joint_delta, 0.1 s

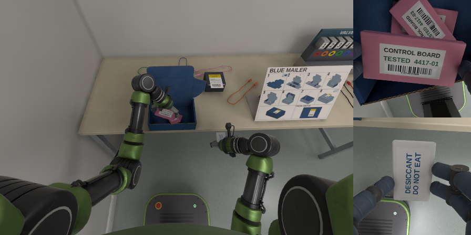R joints 16 -21 142 46 -107 74, 386 -209 907, 49 0 -87, 15 -98 8, 40, tips 0 -28 145, 12 30 147, -12 27 146. L joints -11 18 103 44 -112 99, 547 56 905, 15 -4 -99, -33 -94 -1, 105, tips 0 60 146, 12 -62 147, -12 -62 147. Torso joints 585. Base. Head 0 58. Camera 101 0 1576, 53 0 -85, 0 -100 0

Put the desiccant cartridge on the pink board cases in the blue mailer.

R500499501501500500485t500509498i500489498m500494499 L475571346489523473485t500490501i500509501m500508501 B500500500 E499500
